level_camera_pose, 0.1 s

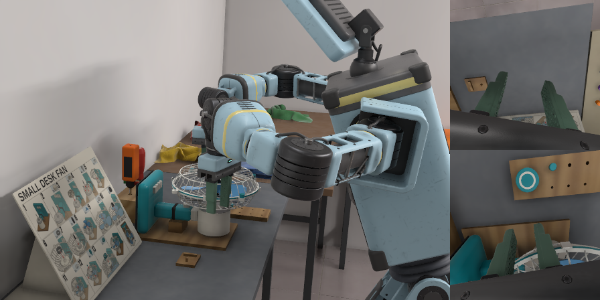R -19 572 1930, -1 100 0, 100 1 -7, 24. L 8 502 1400, 0 100 1, -52 0 -85, 46. Base. Camera 734, 1 26 97, 100 -5 0
R495643733499600500600501493024 L502626600500600501448500415046 B500500500

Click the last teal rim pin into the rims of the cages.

R502652738500600500592500462024
